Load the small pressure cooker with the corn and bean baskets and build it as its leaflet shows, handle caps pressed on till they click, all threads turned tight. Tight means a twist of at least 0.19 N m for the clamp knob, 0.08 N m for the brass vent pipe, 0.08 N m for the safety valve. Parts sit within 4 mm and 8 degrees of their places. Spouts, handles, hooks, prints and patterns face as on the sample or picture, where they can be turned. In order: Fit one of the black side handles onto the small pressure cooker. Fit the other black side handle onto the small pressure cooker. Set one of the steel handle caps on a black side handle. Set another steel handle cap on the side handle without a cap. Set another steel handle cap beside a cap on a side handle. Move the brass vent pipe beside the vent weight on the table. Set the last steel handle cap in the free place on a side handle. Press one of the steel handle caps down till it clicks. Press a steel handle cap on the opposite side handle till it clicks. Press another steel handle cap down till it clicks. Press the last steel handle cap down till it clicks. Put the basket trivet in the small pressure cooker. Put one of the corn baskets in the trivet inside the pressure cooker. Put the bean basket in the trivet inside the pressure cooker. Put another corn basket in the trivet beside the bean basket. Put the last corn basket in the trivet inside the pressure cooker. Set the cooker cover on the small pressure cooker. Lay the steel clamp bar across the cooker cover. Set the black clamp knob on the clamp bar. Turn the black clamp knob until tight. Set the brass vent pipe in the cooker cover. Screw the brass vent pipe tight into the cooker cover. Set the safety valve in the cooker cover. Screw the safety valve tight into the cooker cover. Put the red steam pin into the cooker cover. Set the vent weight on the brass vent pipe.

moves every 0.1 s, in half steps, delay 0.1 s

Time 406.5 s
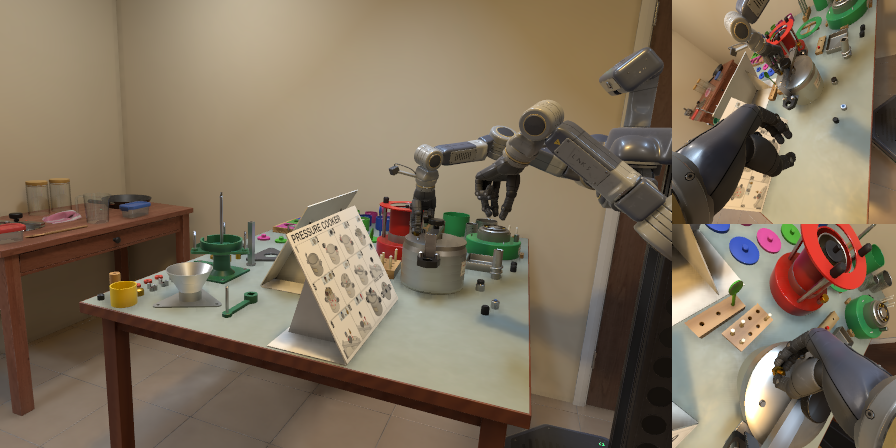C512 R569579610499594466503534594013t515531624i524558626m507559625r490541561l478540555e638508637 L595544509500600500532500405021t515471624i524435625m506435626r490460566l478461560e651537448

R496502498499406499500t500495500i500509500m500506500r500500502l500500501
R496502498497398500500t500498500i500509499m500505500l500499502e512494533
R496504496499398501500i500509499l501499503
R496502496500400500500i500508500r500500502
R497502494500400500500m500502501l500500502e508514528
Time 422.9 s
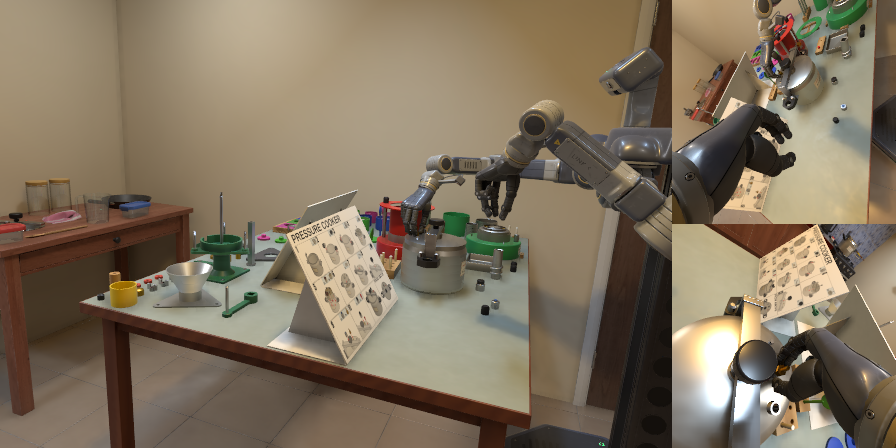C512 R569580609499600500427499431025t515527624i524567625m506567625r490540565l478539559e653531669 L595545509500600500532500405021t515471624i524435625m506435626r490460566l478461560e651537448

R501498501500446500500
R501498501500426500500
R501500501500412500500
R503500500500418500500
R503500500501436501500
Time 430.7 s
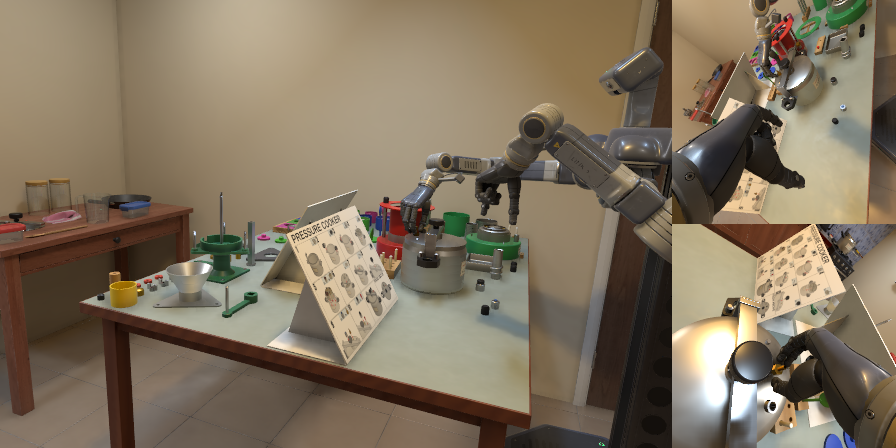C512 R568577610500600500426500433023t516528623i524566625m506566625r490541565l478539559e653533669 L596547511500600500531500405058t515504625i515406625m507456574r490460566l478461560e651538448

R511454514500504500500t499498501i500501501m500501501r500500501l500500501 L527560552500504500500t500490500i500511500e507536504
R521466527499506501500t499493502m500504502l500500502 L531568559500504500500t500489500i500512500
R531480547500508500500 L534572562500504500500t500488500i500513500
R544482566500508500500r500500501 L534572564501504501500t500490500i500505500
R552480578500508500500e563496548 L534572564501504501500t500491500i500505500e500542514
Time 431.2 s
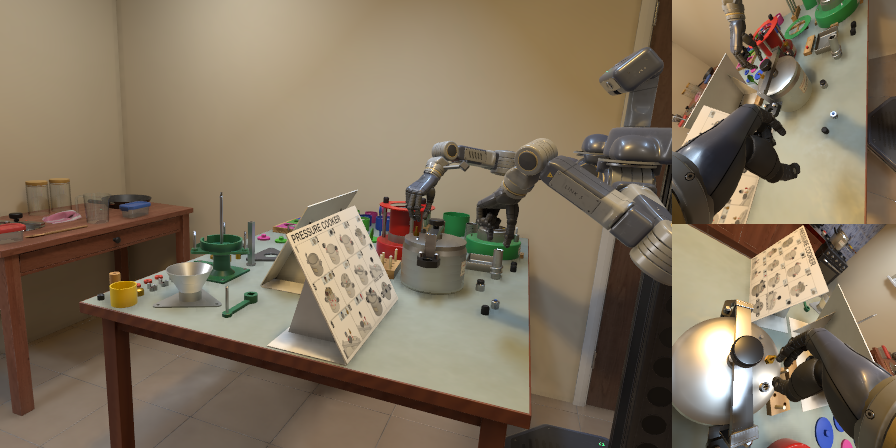C512 R573568618500600500423500437024t515527624i523566626m506567625r490540565l479539559e657527674 L603565526500600500528500404031t515486625i515425625m507456574r490460566l478461560e652549450

R556482582500510500500e570494547 L534572562500504500500t501500500i500504500e498538516
R560482581500512500500e573496544 L534572559500504500500t501496499i501510499m500500498r500499498l500499498e495540518
R565482576499512499500e577498540 L533572560501504501500t500500499i500501500m499500500r500499500l500499500e494540522
R570480574499510499500e580498534 L534572562501504501500t500493499i501504499l501500500
R575480570500510500500e583496529 L534572562500504500500t500498500i500496500m500500501
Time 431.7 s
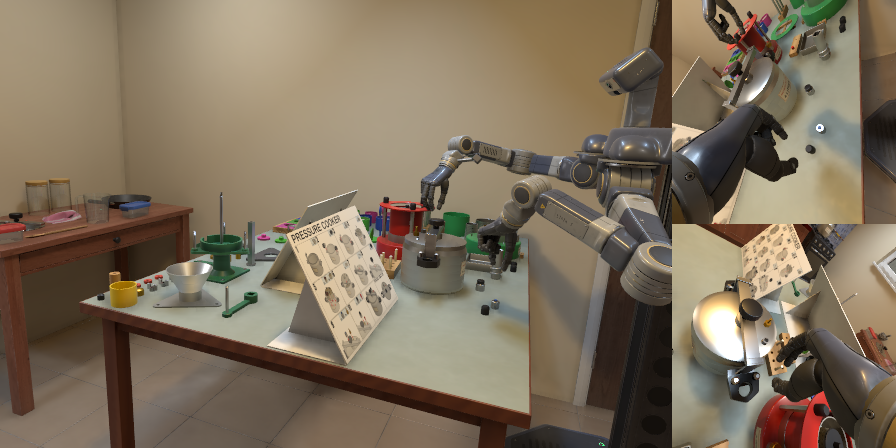C512 R592563642499600499416499446025t515527624i523567626m506567625r490540566l479539559e683526689 L613588545500600500524500403022t515480624i515431625m506456574r490459565l478461559e652563456

R579480563500512500500 L531568556500504500500r500500501
R584480556501512499500 L527560549501504501500
R587480550500510497500 L520552539
R590480544499510499500e596498505 L515546527500502500500
R591480540500510500500 L510538516
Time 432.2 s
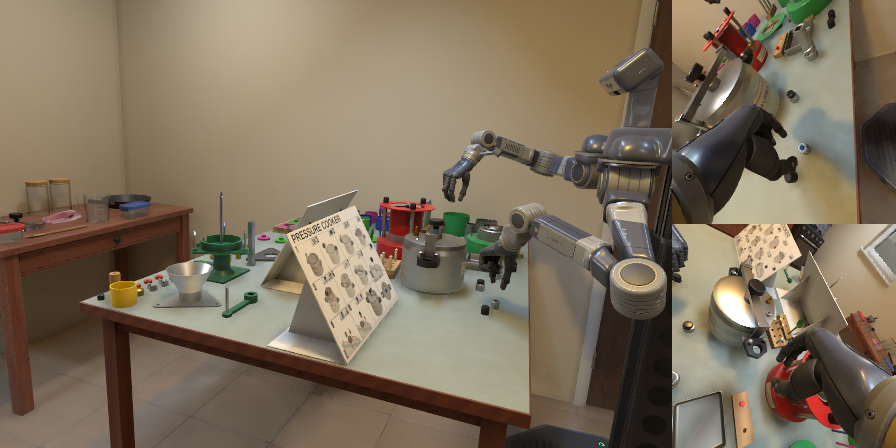C512 R612558656499600499411499454025t515527624i523567626m506567625r490540566l479539559e703527693 L619603558500600500521500402021t515478624i516428625m506456574r490459566l479461559e650571462

R592480539501510499500 L506532506
R592482539500510497500 L503522500
R592482539499510499500e590506478
R588482537500510500500e588504471
R581482536500510500500
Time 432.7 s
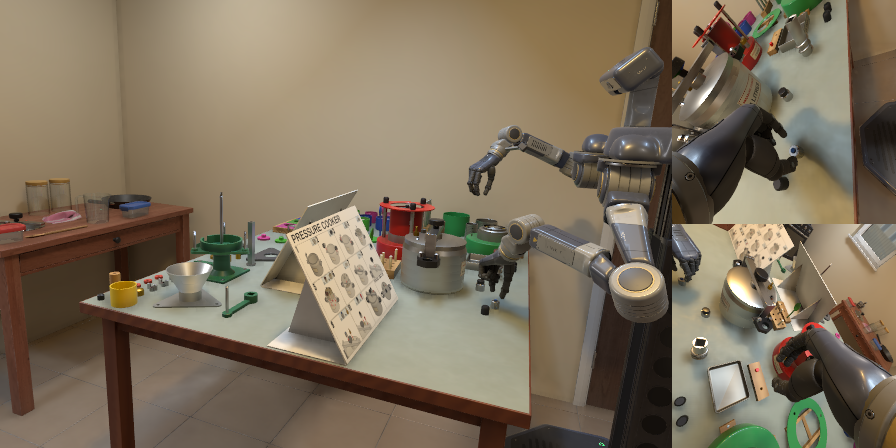C512 R640552669499600500407499465025t515527624i523567626m506567625r490540566l479539559e736528688 L620609559500600500520500402021t515478624i516428625m506456574r490459566l479461559e652573463

R566484528499508499500
R543490517500504497500
R522494509501502499500
hold
hold
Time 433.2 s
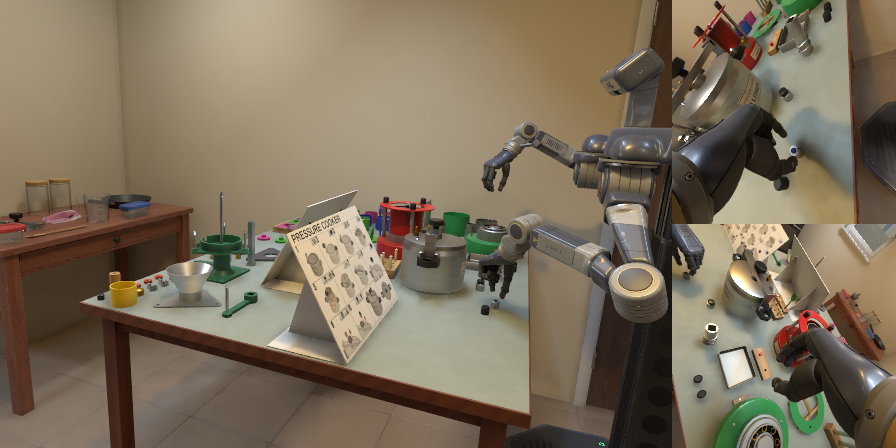C512 R651550674499600500405499469025t515527624i523567626m506567625r490540566l479539559e745530683 L620609559500600500520500402021t515478624i516428625m506456574r490459566l479461559e651573463

hold
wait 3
R502498496 L500500497
hold
hold
hold
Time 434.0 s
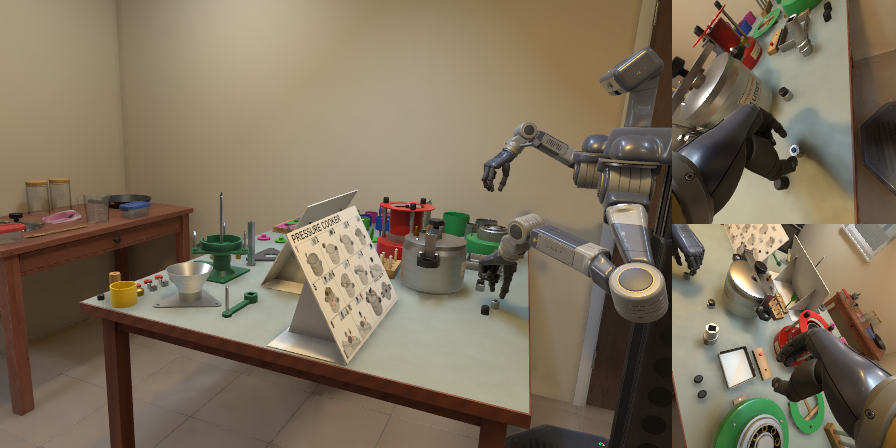C512 R651550673500600500405500469025t515527624i523567626m506567625r490540566l479539559e745530683 L619609559500600500520500402021t515478624i516428625m506456574r490459566l479461559e652573463

L501506499
L500516497
L500528497
L500534497
L500530497
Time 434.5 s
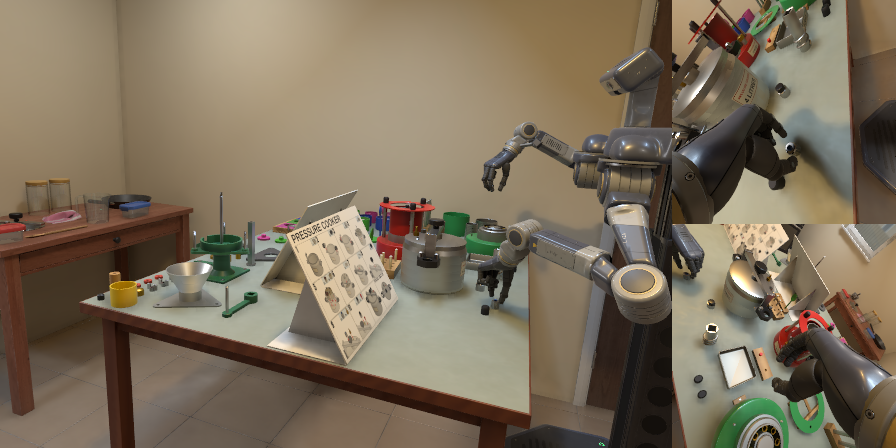C512 R651550673500600500405500469025t515527624i523567626m506567625r490540566l479539559e745530683 L619614559500600500520500402021t515478624i516428625m506456574r490459566l479461559e653574463

L501520499501502501500
L501510499
hold
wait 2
Lt500496500i500503500
hold
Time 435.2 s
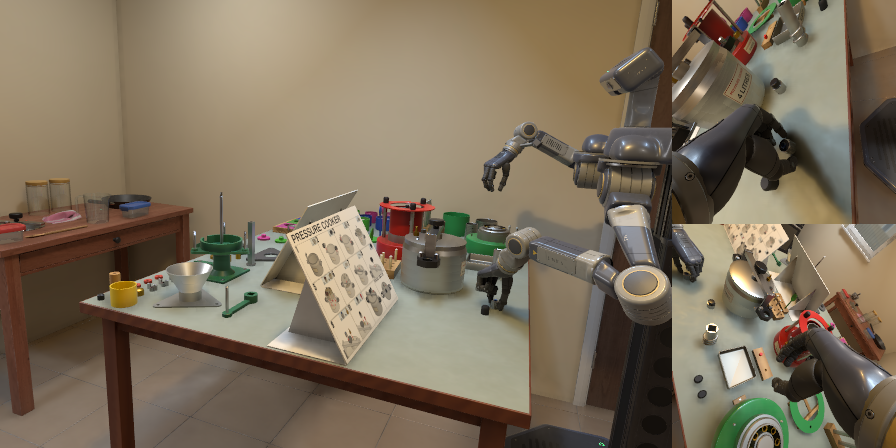C512 R651550673500600500405500469025t515527624i523567626m506567625r490540566l479539559e745530683 L619618559500600501520501402020t515478624i516428625m506456574r490459566l479461559e655574463

hold
Lt499497500i499503500
Lt499497500i499503500
L500500500i500503500
Lt500497500i500504500
Lt500497500i500504500
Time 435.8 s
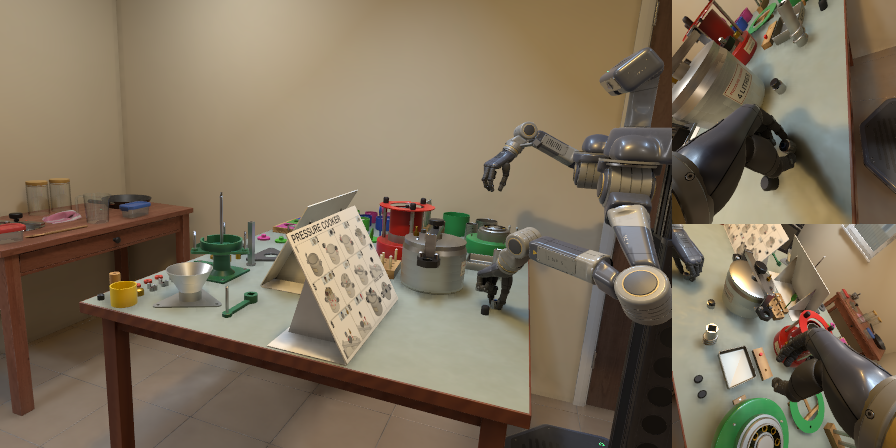C512 R651550673500600500405500469025t515527624i523567626m506567625r490540566l479539559e745530683 L619618559500600501520501402013t515472624i515433625m506457574r490459566l479461559e655574463

L501498499t500497500
Lt500497500i500504500
Li501503499
Lt501491497i502510497m500500498r500500497l500500498
Lt502485495i503515495m500500497l500500497
Lt502484495
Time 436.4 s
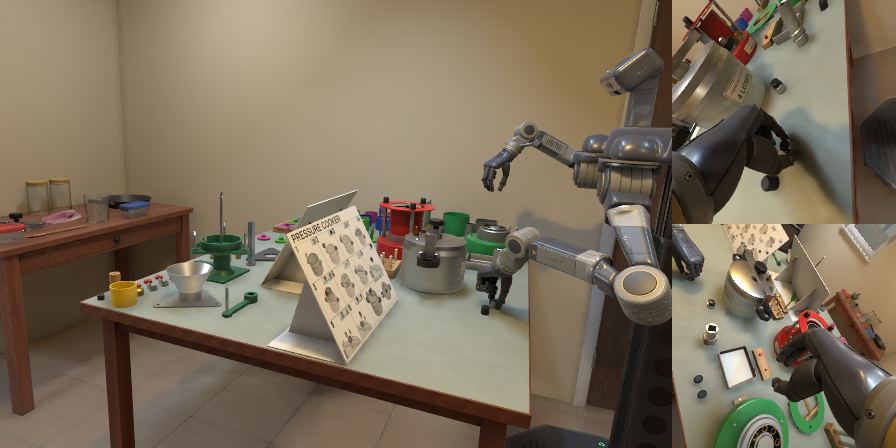C512 R651550673500600500405500469025t515527624i523567626m506567625r490540566l479539559e745530683 L619618559500600501520501402008t515470624i516437625m507456573r490459565l479461559e655574463

Li502515495m500500497r500500497l501500497
Lm500500497r500500497
Lm500500497l501499498
Lm500500497r500500497l500500498
hold
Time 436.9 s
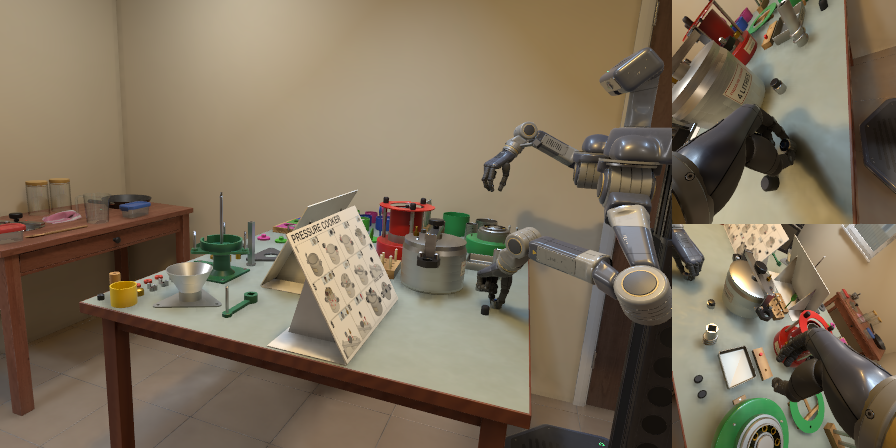C512 R651550673500600500405500469025t515527624i523567626m506567625r490540566l479539559e745530683 L619618559500600501520501402007t515469624i516437625m507456568r490460561l479461555e655574463

L501492499m500500497r500500497l500500498
L501480499
L501460499m500500497r499499498
L501436499m500499498l500499499
L503414500499498499500
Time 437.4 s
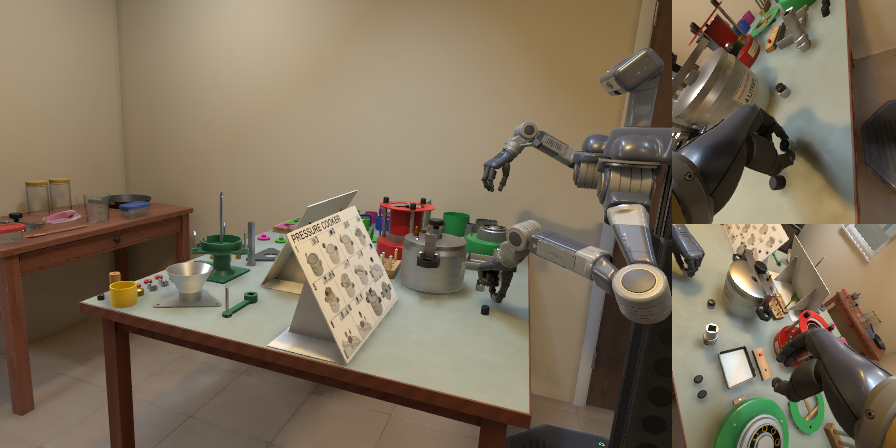C512 R651550673500600500405500469025t515527624i523567626m506567625r490540566l479539559e745530683 L619611559500600501520501402007t515469624i516437625m507456564r490459557l479460552e653574463

L503402500
L501400499500498500500m500499499r500499499l500499499
L501398499
L499398501500498500500
L494402506e425436511
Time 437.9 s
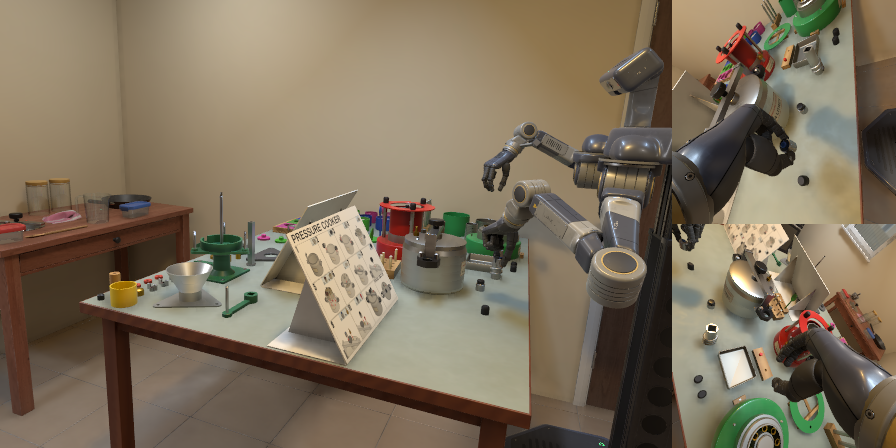C512 R651550673500600500405500469025t515527624i523567626m506567625r490540566l479539559e745530683 L619581559500600500522500402008t515469624i516437625m507455563r490458556l478459551e635563464

L480412514500498500500r500499499l500499500
L461424526
L445444541499498499500
L432470551
L422488555500498500500e451472550
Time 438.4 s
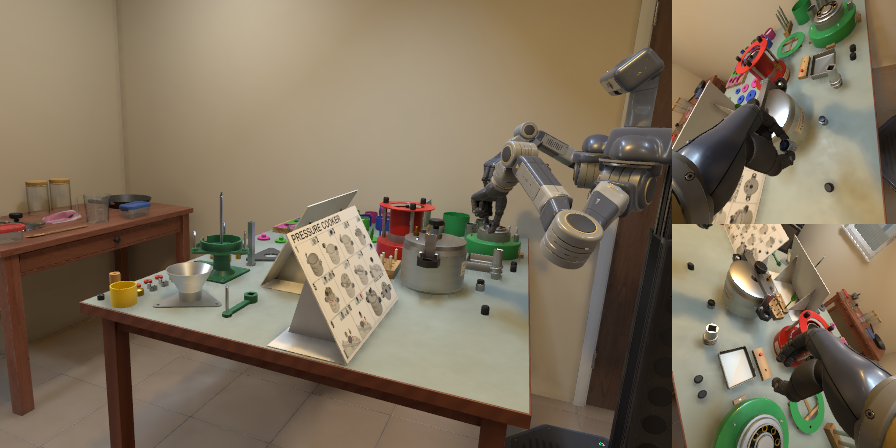C512 R651550673500600500405500469025t515527624i523567626m506567625r490540566l479539559e745530683 L609564566500600499523499403008t515469624i516437625m507455563r490457556l478458551e619550471

L418496556e458482551
L418502556501498501500e462486556
L419504558e465486559
L418502556501498501500e468484559
L420502555e472484557
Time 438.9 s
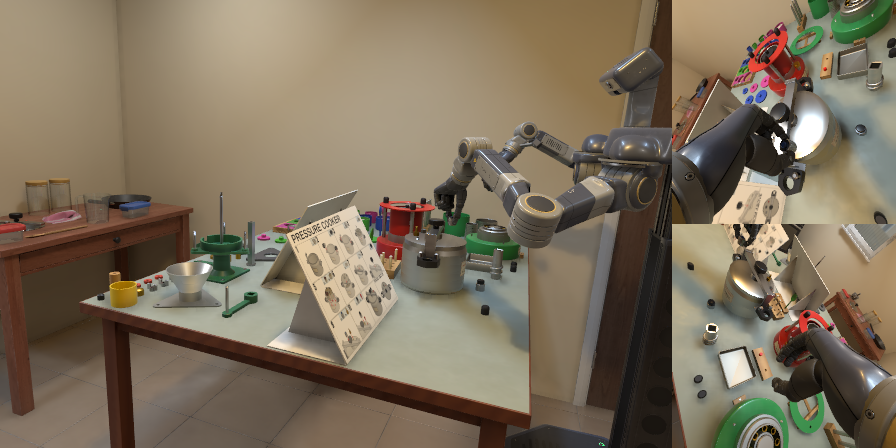C512 R651550673500600500405500469025t515527624i523567626m506567625r490540566l479539559e745530683 L586563583501600499524499403008t515469624i516437625m507455563r490457556l478458551e606544487

L428506549501498501500
L440512541500498503500
L454524530500498503500t503484495
L468544519
L483550508501498501500
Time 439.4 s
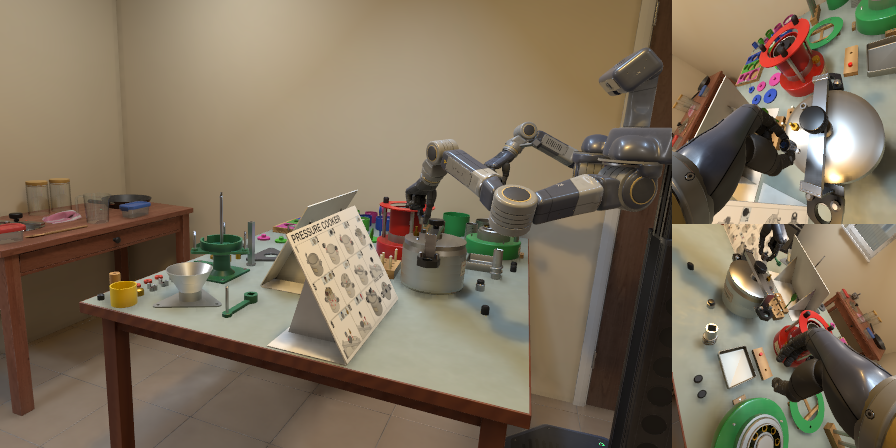C512 R651550673500600500405500469025t515527624i523567626m506567625r490540566l479539559e745530683 L569568595501600499526499403008t515469624i516437625m507455563r490457556l478458551e601542501

L493538501
L500522497
L502510496
Le499494499
L501498499
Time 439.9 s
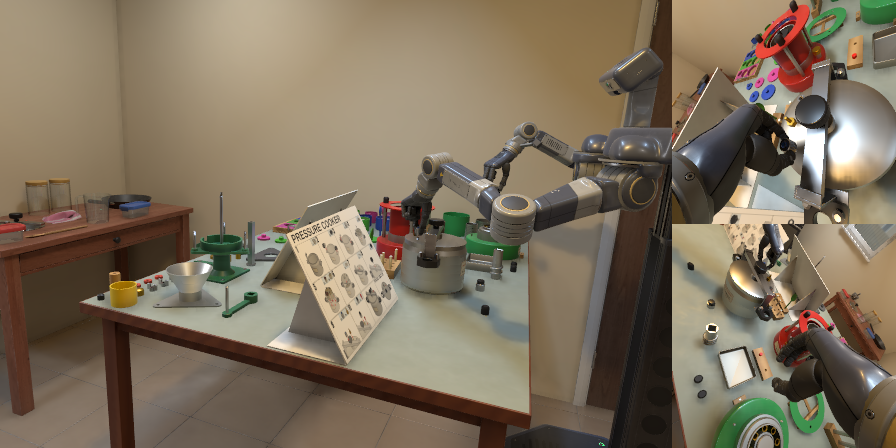C512 R651550673500600500405500469025t515527624i523567626m506567625r490540566l479539559e745530683 L567576596500600500526500404008t516469624i516437625m507455563r490457556l478458551e601547502

hold
L502502496501500501500
L502506496503500503500
L500510494503500503500
L500510494
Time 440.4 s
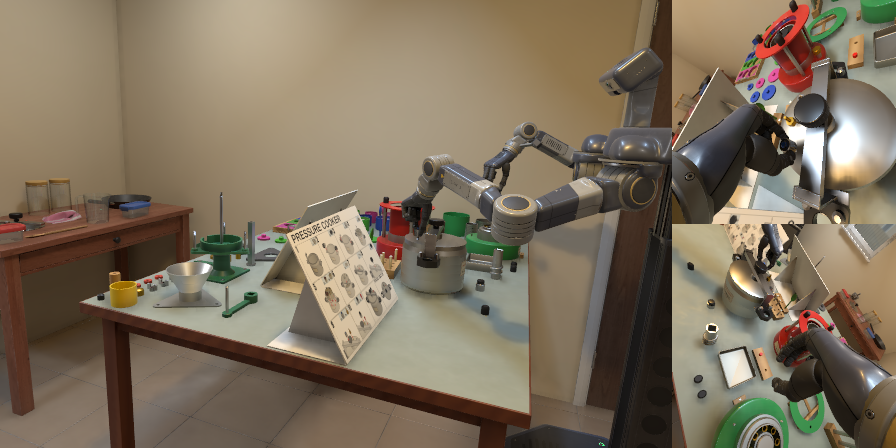C512 R651550673500600500405500469025t515527624i523567626m506567625r490540566l479539559e745530683 L567577596499600501526501404008t516469624i516437625m507455563r490457556l478458551e602547501

L503508497
hold
hold
L501500499500526500500
L501500499499554501500
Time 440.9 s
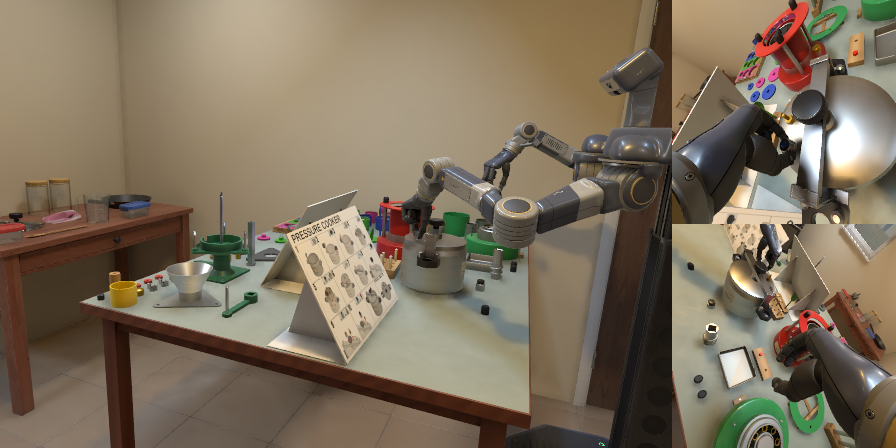C512 R651550673500600500405500469025t515527624i523567626m506567625r490540566l479539559e745530683 L567578595498600501524501403008t516469624i516437625m507455563r490457556l478458551e602548501

L501502499500574500500
L501502499500588500500
L501500499500584500500e484472570
L501500499500570500500
L503500500500542500500
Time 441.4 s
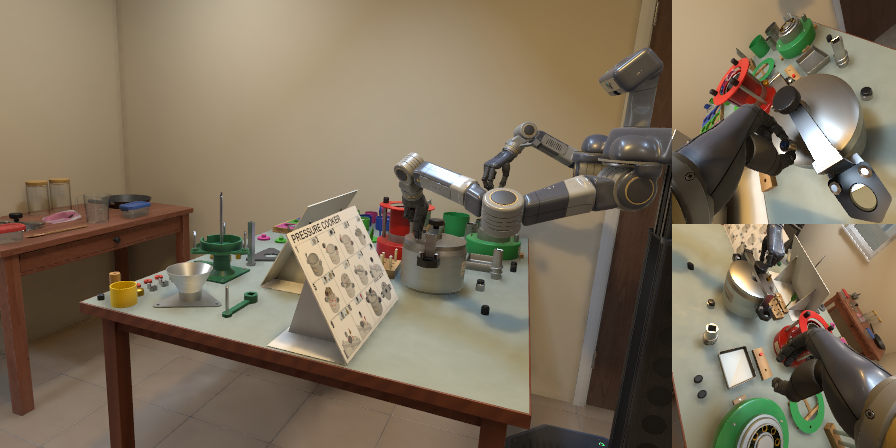C512 R651550673500600500405500469025t515527624i523567626m506567625r490540566l479539559e745530683 L567578595499600502454501411008t516469624i516437625m507455563r490457556l478458551e599545513

hold
L503500497500502500500t500485495
hold
Lt500487496i501512496
L501500499t501494499i501505499
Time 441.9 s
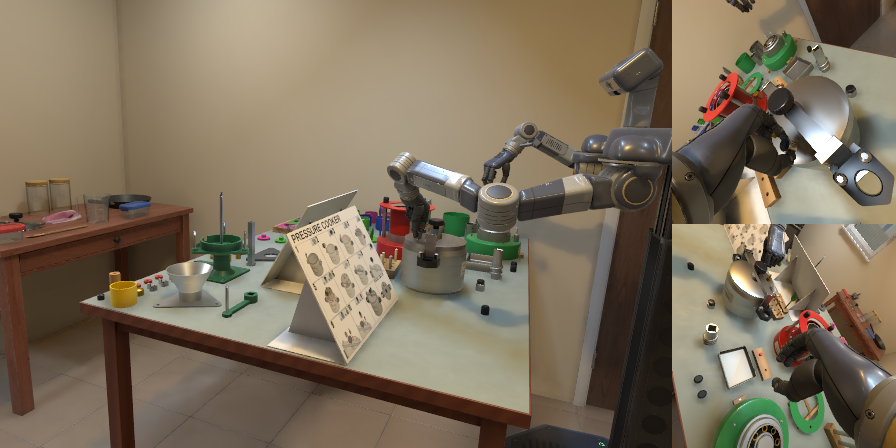C512 R651550673500600500405500469025t515527624i523567626m506567625r490540566l479539559e745530683 L567578596500600502443502418008t516469624i516438625m507455563r490457556l478458551e599543519

L501500499499498499500t501500500i500499500
L501500499497498497500t501502500i501498500
L501502499497498500500t501503500i500497500
L501500499494484503500i500497500
L503496500489464505500t500502500i500498500
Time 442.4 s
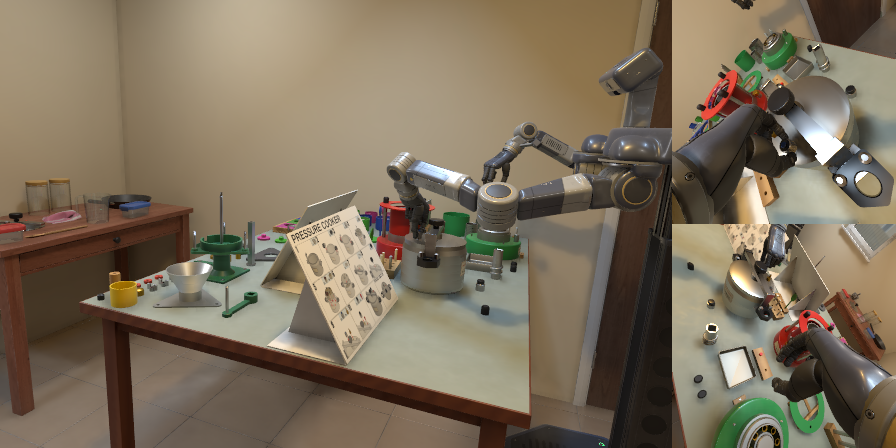C512 R651550673500600500405500469025t515527624i523567626m506567625r490540566l479539559e745530683 L567578596500600500445500416013t517472624i516435625m507455563r490457556l478458551e598542520

R502498496 L503494500479442509500t500502500i500499500m500500501r500500501l500500501e498486472
L503494503471422511500t499502500i500499500m500501505r500500503l501502503
L501494504473414506500t499502500i500498500m500502507r500501503l500501503
L500496503480412500500m500502507r500502506l501502505e496472498
L497498500489412497500t499501500i499498500m500500506r500500504l500500503
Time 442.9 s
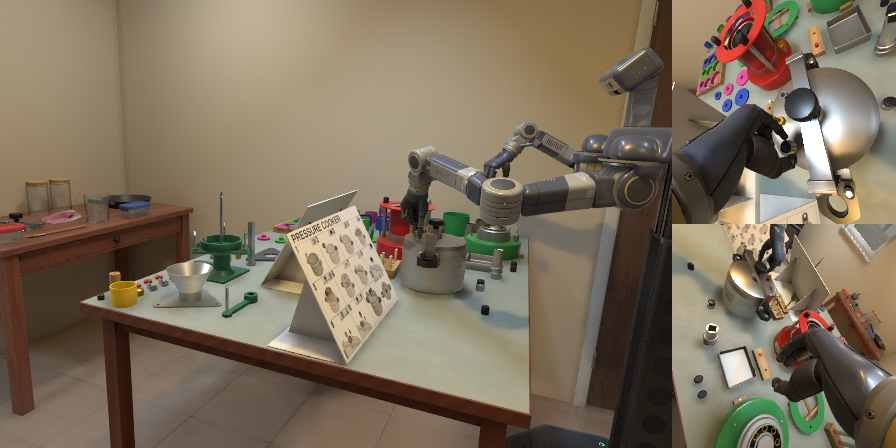C512 R651550673500600500405500469025t515527624i523567626m506567625r490540566l479539559e745530683 L567577596502597477508477403016t516475624i516432625m507456568r490458559l478459554e598539514

L496498496496412498500m499500505r500500504l500500503e499484493
L497500494500412500500m499500502r500500503l500500502
L499498496501412501500m500500502r500500502e499484501
L500498494500410500500m500500501r500500502
L500498494501410499500r500500502l501500501e498484516
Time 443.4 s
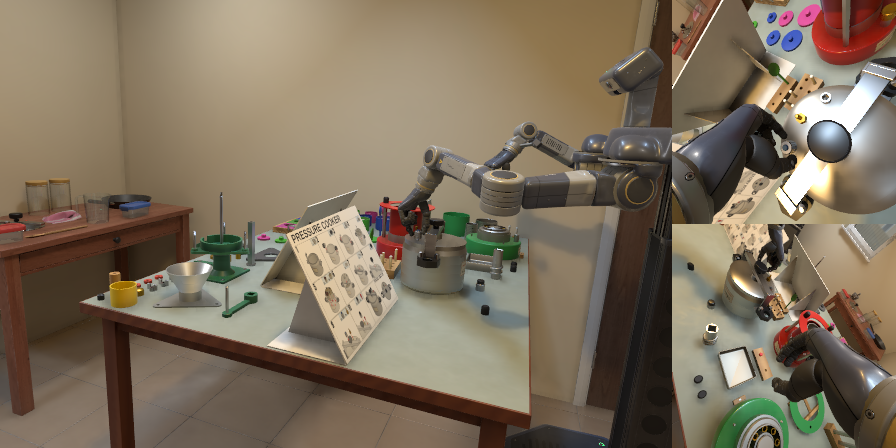C512 R651550673500600500405500469025t515527624i523567626m506567625r490540566l479539559e745530683 L567577596520597484577474442017t515475624i515431625m506457573r490459564l478460558e598533513

L500500494501412499500
L499498493500412500500r500501501
L502498493500412500500l500501501e499490540
L503500494500412500500
L503500494500412500500
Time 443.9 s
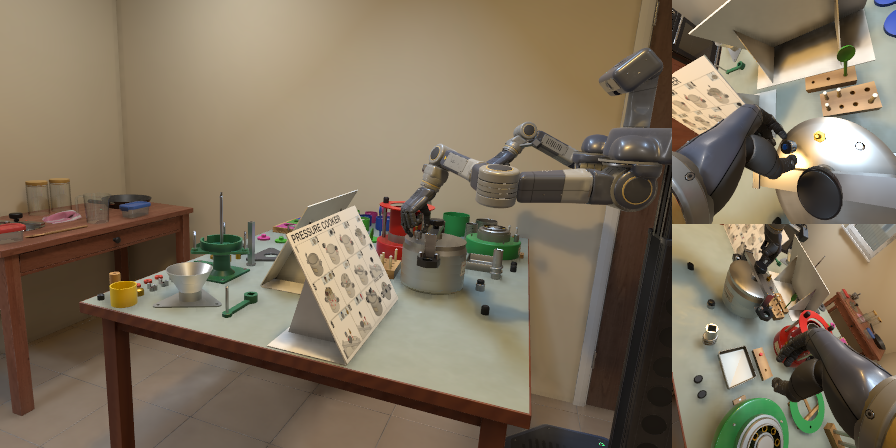C512 R651550673500600500405500469025t515527624i523567626m506567625r490540566l479539559e745530683 L567577595525597506595474520017t515475624i515430625m506457574r490460566l479460559e597530520

L504498493500412500500e503498550
L504498493500412500500e505492548
L504500493500412500500e505478543
Re500496500 L506500494500414500500e508460540
L506498494500414500500e509468538
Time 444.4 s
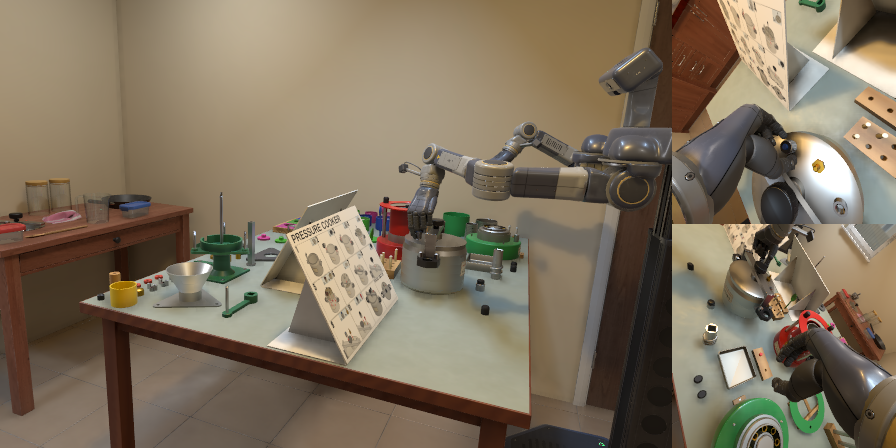C512 R650550673500600500405500469025t515527624i523567626m506567625r490540566l479539559e745530683 L567577595513597523548474584017t515475624i515430625m506457574r490460566l478461559e598528532

L504498496500426500500e509488533
L504498499500444500500
L503498497500466500500
hold
hold
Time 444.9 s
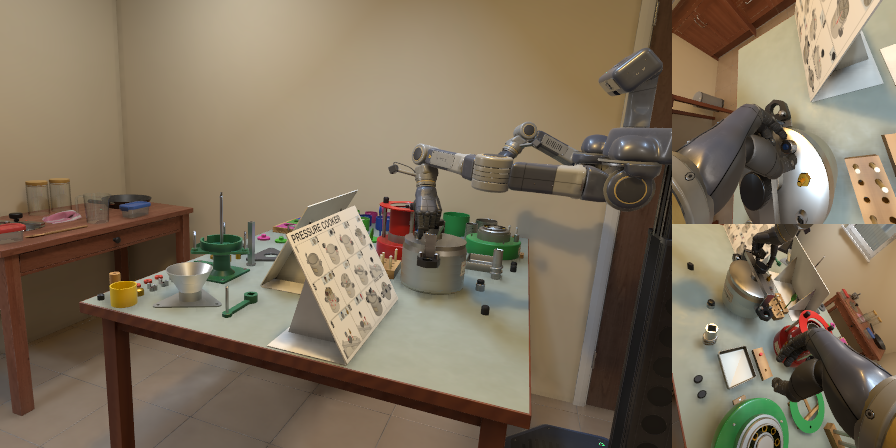C512 R650550673500600500405500469025t515527624i523567626m506567625r490540566l479539559e745530683 L567577595500597525499475597017t515475624i515430625m506457574r490460566l478461559e600525539

Lt500498500
Lt500496500i500503500
L501500499500502500500
L501500499500504500500t500496500
L500498497t500497500i500503500
L500498497501506501500t500497500i500503500
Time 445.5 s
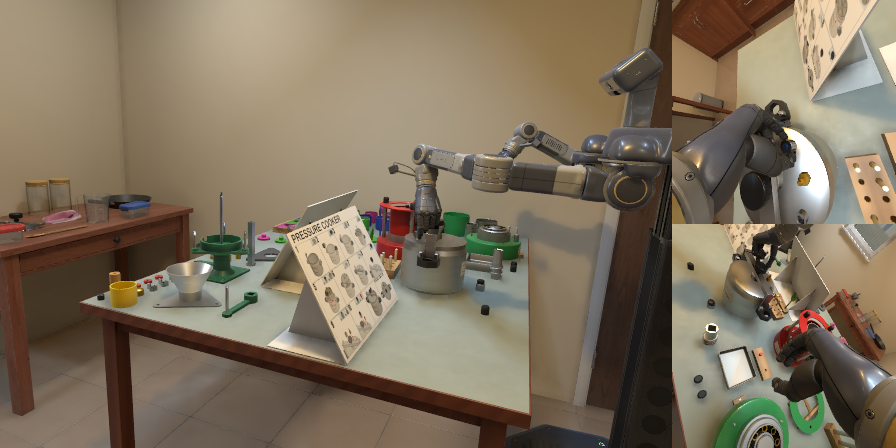C512 R651550673500600500405500469025t515527624i523567626m506567625r490540566l479539559e745530683 L567577595500597525501475597012t516471624i515433625m506457574r490460566l478461559e600525539

L500498497501522501500t500501500i500503500
L499498496500544500500i500504500
L497498497500572500500t500497499i501503499
L497500500501594499500t500489498i501508498m500500498r500500498l501500498e492486457
L497500500500602500500t501484496i502513496m500500497r500500497
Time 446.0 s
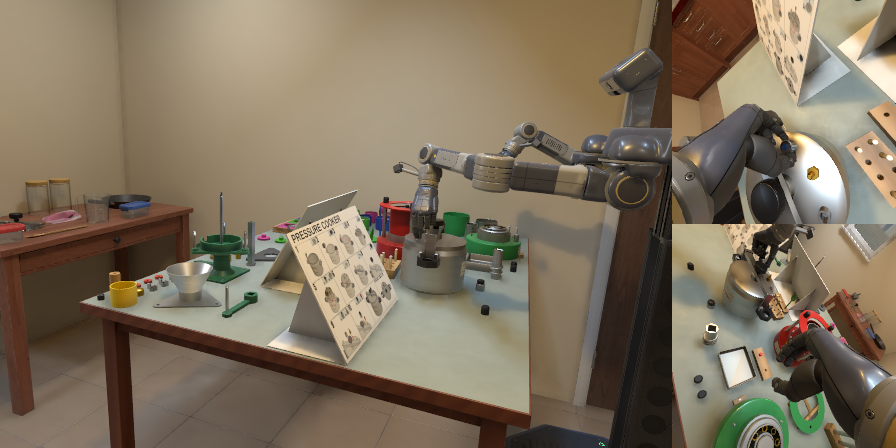C512 R651550673500600500405500469025t515527624i523567626m506567625r490540566l479539559e745530683 L567577595511597523541474587010t516471624i516435625m506457574r490460566l478461559e599524535

L497498500500604500500i502513496l501499497
L499498501500604500500t500485496i502514496m500500497r500500497e495494449
L499500501500602500500m500500497r500500497l501500498
L500498503500602500500m500500497l500500498e498504455
L500498503501604499500t501485495m500500497r500500497l500500498
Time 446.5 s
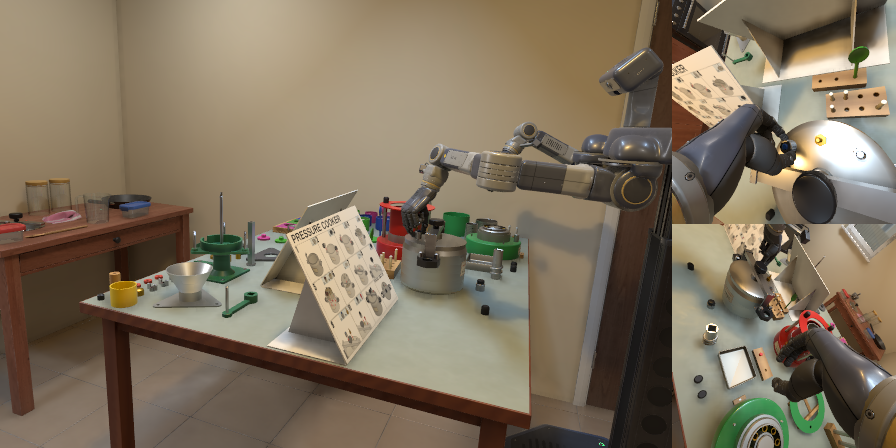C512 R651550673500600500405500469025t515527624i523567626m506567625r490540566l479539559e745530683 L567577595526597503596474513008t516470624i516437625m506456569r490460562l479460556e597522521

L503500503501604499500e501516458
L503500503501604501500m500500497r500500497l500499498
L503498503501604501500
L504498502500604500500m500500497r500499498l500499498e500524492
L506500500500604500500
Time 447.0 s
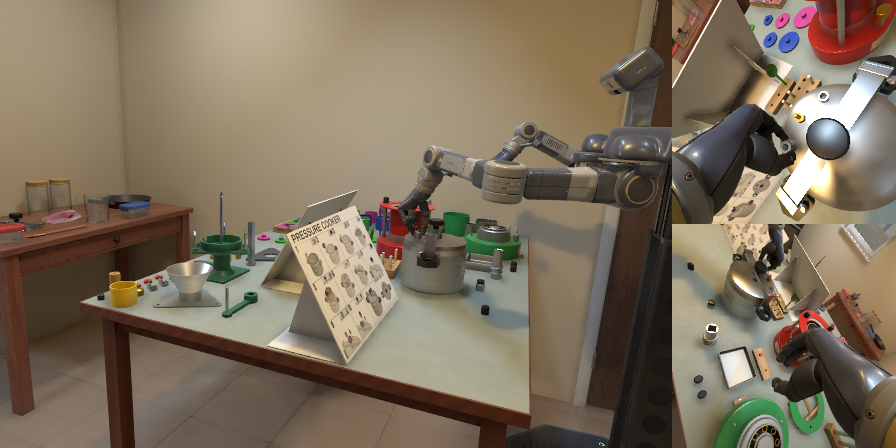C512 R651550673500600500405500469025t515527624i523567626m506567625r490540566l479539559e745530683 L567577596517597480563474427008t516469624i515437625m506456565r490460558l479459553e597527512

L507500502500604500500
L507498499500604500500t500484495m500499499r499499499l500499499e498514532
L507498499500602500500
L506500497500584500500
L506498497500562500500m500499499r500499499
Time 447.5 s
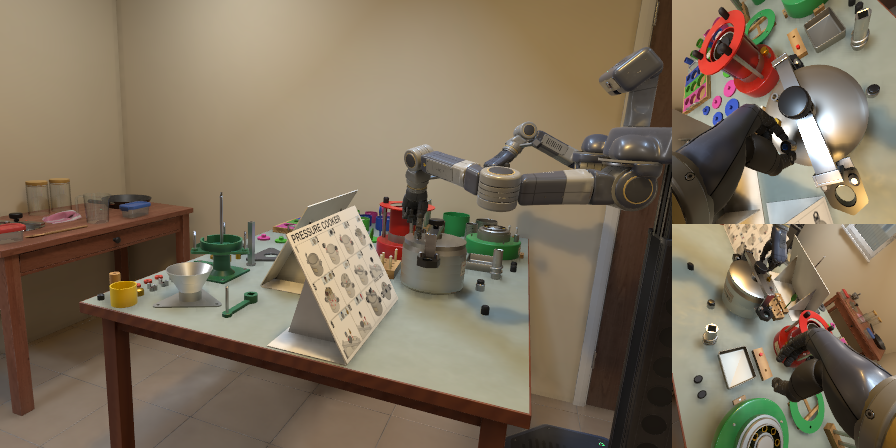C512 R650550673500600500405500469025t515527624i523567626m506567625r490540566l479539559e745530683 L567577596494597475476474406009t516470624i515437625m506456563r490458557l478458551e597532517

L506498497500536500500
hold
hold
Lt500488497i502510497
L501498499499494501500t500496499i501503499
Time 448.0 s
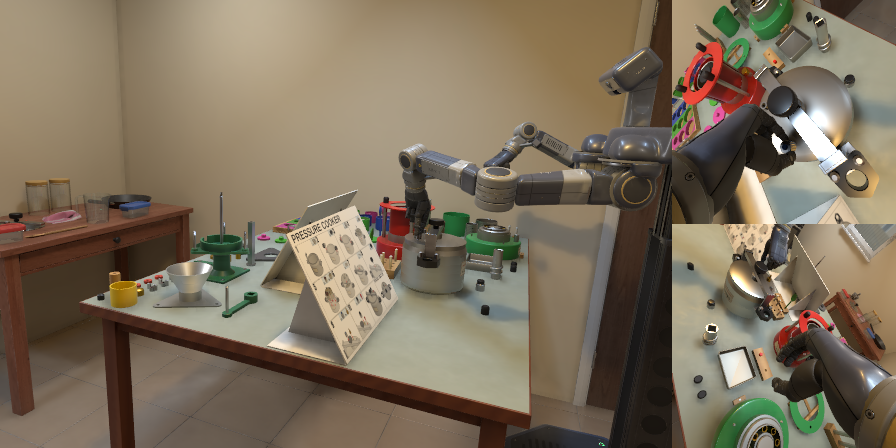C512 R650550673500600500405500469025t515527624i523567626m506567625r490540566l479539559e745530683 L567577596489597477456475414009t516469624i515437625m506455562r490458556l478458551e597532522

L501498499499474501500t500501500i500499500e500494486
L499500499500452500500t500502500i499498500
L497498497500426500500t501503500i500497500
L496498496500406500500i500497500e499488465
L496500496500398500500
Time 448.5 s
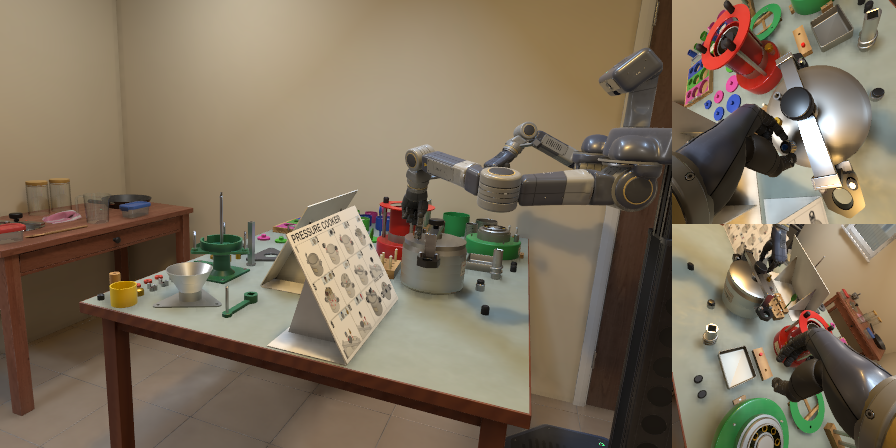C512 R651550673500600500405500469025t515527624i523567626m506567625r490540566l479539559e745530683 L567577596500596474497474404014t516473624i515434625m506455562r490458556l478458551e597532517

L497500497501396501500t500502500m500501505r500500503l501502502
L497498497501396501500m500502507r500501504l500501503e500472492
L497498494500396500500t499501500i500499500m500502507r500503505l501502506
L497498494500396500500m500500506r500501506e500472517
L499500493501394499500m500500505l500501502
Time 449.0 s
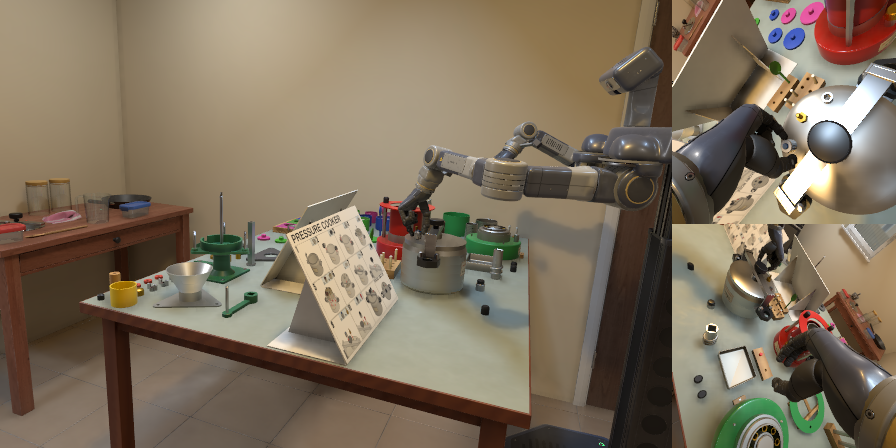C512 R651550673500600500405500469025t515527624i523567626m506567625r490540566l479539559e745530683 L567577596523597487584474453016t515475624i515432625m507457570r490460562l479460556e597524513

L499498493501394499500m500500502r500499503l500500502e499480540
L502498493500396500500m500500502r500500502l500500502
L502498493500396500500
L503500494500396500500r500501501e503498555
L504500493500396500500m500500501
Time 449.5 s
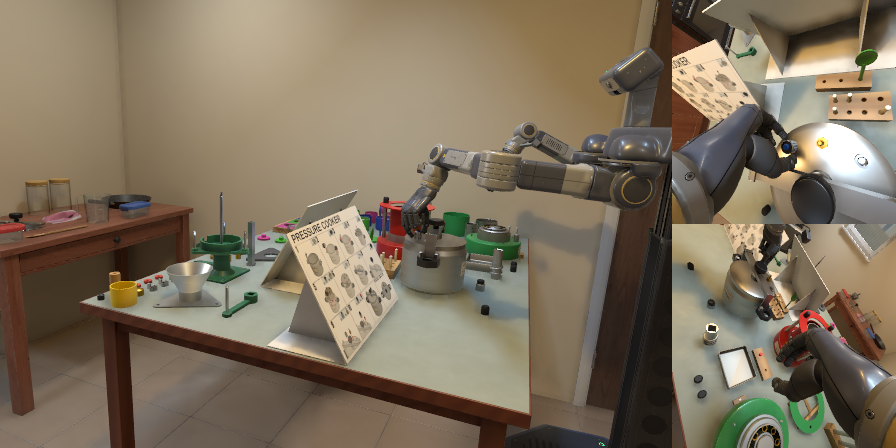C512 R651550673500600500405500469025t515527624i523567626m506567625r490540566l479539559e745530683 L567577595524596510589474537016t515475624i515432625m507457573r490460565l478460559e597522522

L504498493500396500500r500500501l500501501e506504558
L506498494500398500500e507508557
L506498494500400500500e509510550
L507500496500416500500
L506500497500438500500
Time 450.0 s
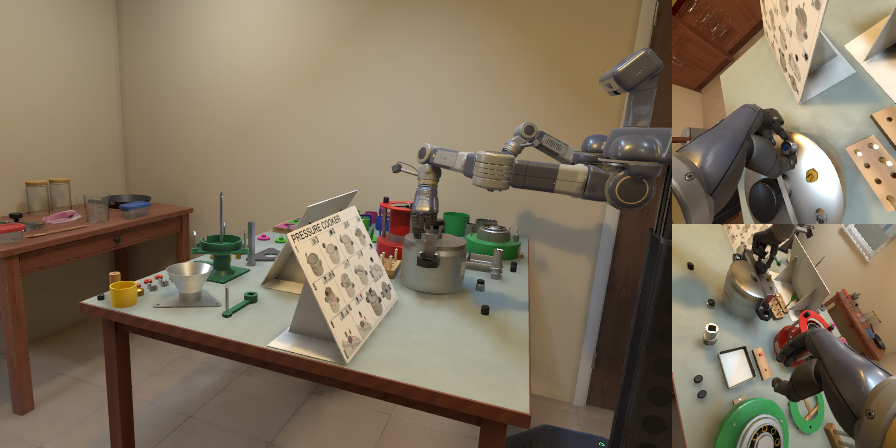C512 R651550673500600500405500469025t515527624i523567626m506567625r490540566l479539559e745530683 L567577595505597526519474595016t515475624i515432625m507457574r490460566l478461560e599523536

L504500496500468500500
L502500496500490500500
L500498497
hold
Lt500495500i500503500
hold
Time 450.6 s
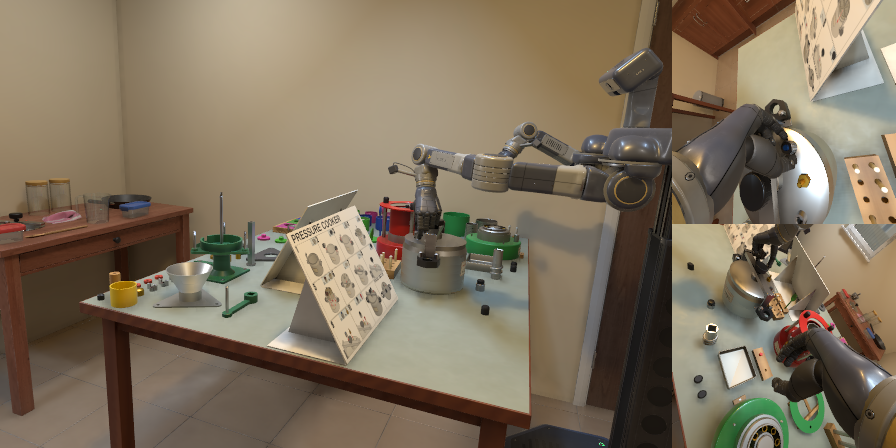C512 R651550673500600500405500469025t515527624i523567626m506567625r490540566l479539559e745530683 L567577595500597526499474597016t515475624i515432625m507457574r490460566l478461560e600524539

L502498496500502500500t500495500i500503500
L502498496t500500499i500504500
L502498496500502500500t500500499
Li500504500
L500500497501506501500t499500500i500504500
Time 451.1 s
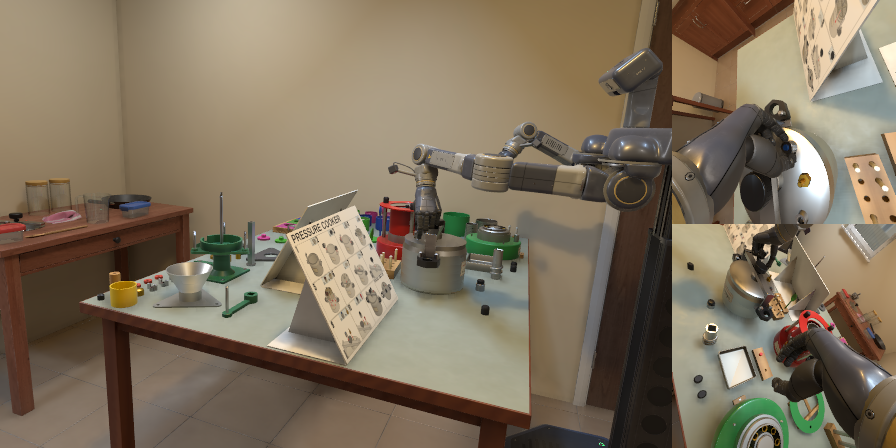C512 R651550673500600500405500469025t515527624i523567626m506567625r490540566l479539559e745530683 L567577595500597526500474597012t515473624i516436625m507457574r490460566l478461560e600524539

L500500497501524501500i499500500
L500498497500546500500t501494499i501505498m500500499r500500499l501499499
L497498500500572500500t501487497i502511496m500500497r500500497l501500497e495486474
L496500501500592500500t501484495i502514495
L496498501500602500500t501485496m500500497r500500497l501500497e492488457
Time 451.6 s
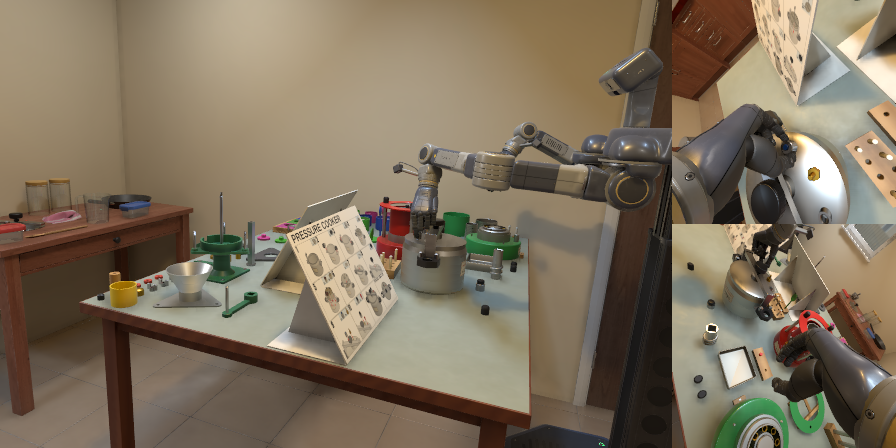C512 R651550673500600500405500469025t515527624i523567626m506567625r490540566l479539559e745530683 L567577595511597523542474587010t515471624i516438625m507457572r490460564l479461558e599523535

L496498501500604500500i502515495m500500497r500500497l501499497
L497498503501604501500m500500497r500500497e496494446
L500498503501602499500m500500497r500500497l500500498
L501498504500602500500m500500497r500500497l500500498e498506452
L501500504500604500500
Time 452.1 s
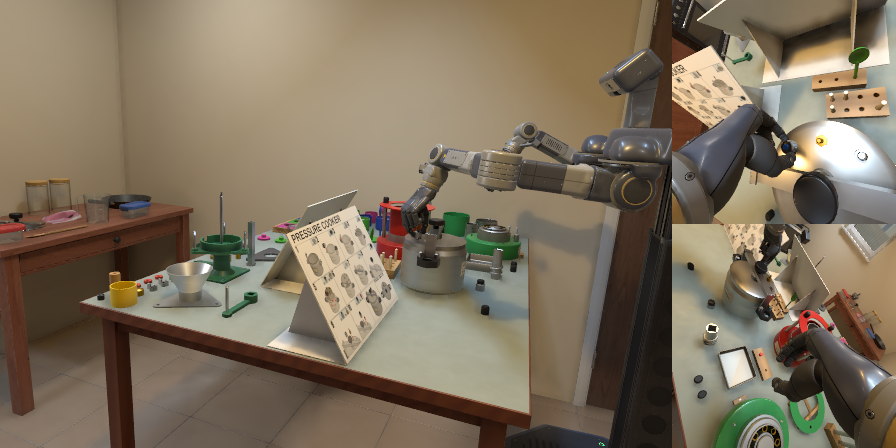C512 R651550673500600500405500469025t515527624i523567626m506567625r490540566l479539559e745531683 L566577595526597503596474513009t515471624i515438625m507457568r490460560l479460554e597521521

L504498504501604499500m500500497r500499497l500499498e499516465
L506498503501604499500
L506500503500604500500e502524479
L507498502500604500500m500499498r499499499l500499499
L507498499500604500500
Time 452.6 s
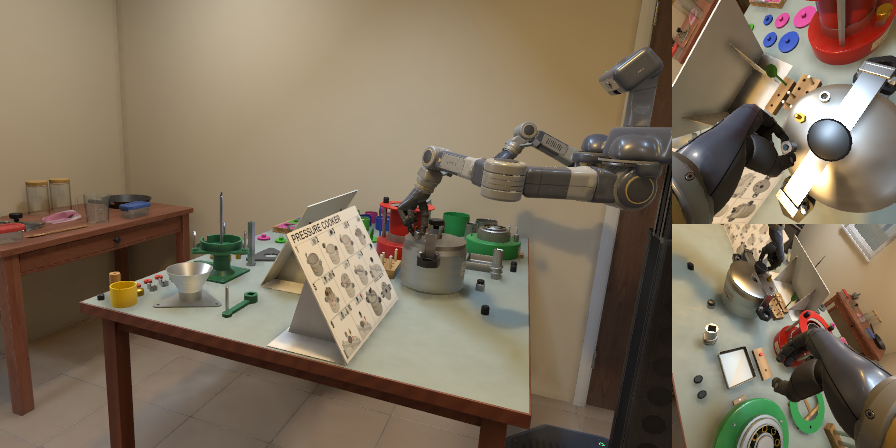C512 R650550673500600500405500469025t515527624i523567626m506567625r490540566l479539559e745530683 L567577596517596480563474427009t515471624i515438625m507456565r490459557l479460552e597526512

L507500499500604500500e500524517
L507500499500604500500r500499499
L507498496500602500500
L507498496500584500500e501504538
L504500496500562500500e501496533
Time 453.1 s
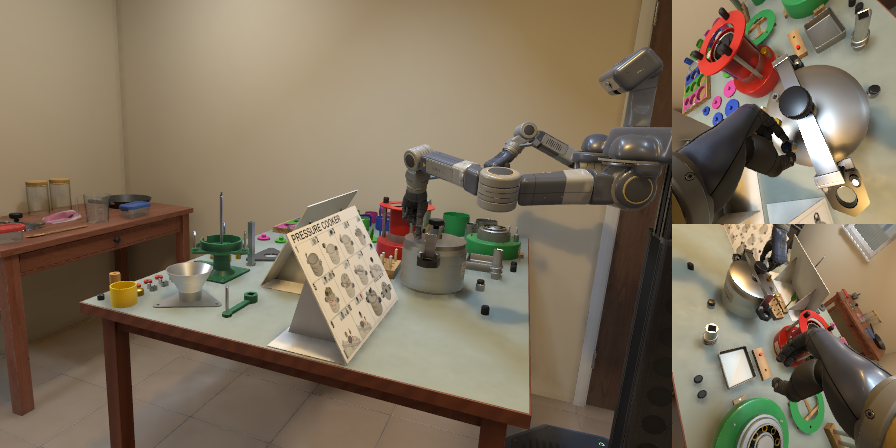C512 R651550673500600500405500469025t515527624i523567626m506567625r490540566l479539559e745530683 L567577597494597475475474407010t515471624i515438625m507456563r490458556l478459551e597532518

L504498496500534500500
L502498496500512500500
hold
hold
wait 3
L502498493
